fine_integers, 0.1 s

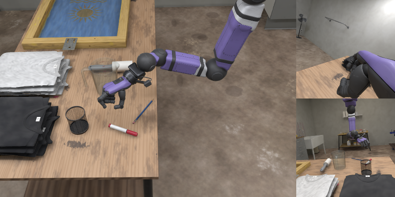R 524 183 1005, 27 41 -87, 86 30 41, 14, tips 16 25 105, 17 71 105, 7 36 87, -9 32 78, -18 32 70. Base. Camera 350 974 1879, 2 -70 -72, -100 0 -3
52374,18274,100486,-16812,-25257,-8019,1418,1643,2464,10508,1720,7139,10523,667,3626,8658,-881,3160,7845,-1825,3201,7042,0,0,0

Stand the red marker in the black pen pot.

51032,18408,98908,-15752,-26994,-6763,1653,1652,2255,10390,1712,7231,10535,664,3628,8669,-917,3112,7828,-1782,3194,7107,-1,-5,0
